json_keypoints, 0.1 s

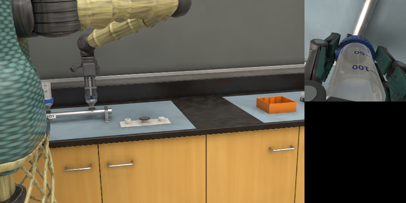R 701 -216 1026, 0 0 -100, 99 15 0, 58. Base. Camera -891 -430 1357, 97 -4 -23, -5 -100 -4
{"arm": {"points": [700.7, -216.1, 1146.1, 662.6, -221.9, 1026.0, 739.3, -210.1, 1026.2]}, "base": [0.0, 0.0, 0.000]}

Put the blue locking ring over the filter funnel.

{"arm": {"points": [700.0, -216.7, 1144.9, 665.3, -205.8, 1024.8, 735.1, -227.4, 1024.9]}}
